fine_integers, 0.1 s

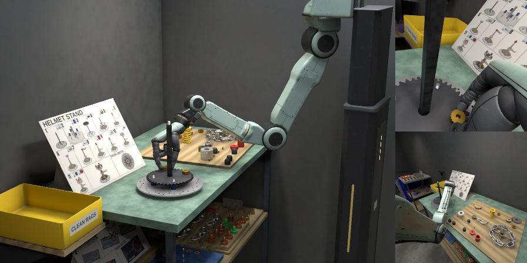R 487 474 66, -20 28 -94, 75 66 3, 9, tips 17 37 149, 21 76 150, 8 54 76, -13 50 68. Camera -606 2164 763, 47 -84 -27, -87 -49 0
48671,47393,6565,-11500,-25800,-2503,882,1726,3697,14863,2104,7621,15006,799,5356,7647,-1332,5042,6817

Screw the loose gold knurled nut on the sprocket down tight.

48592,47341,6452,-15422,-23951,-3164,0,1926,4097,14763,2104,7321,14906,799,5356,7847,-1332,5042,7017
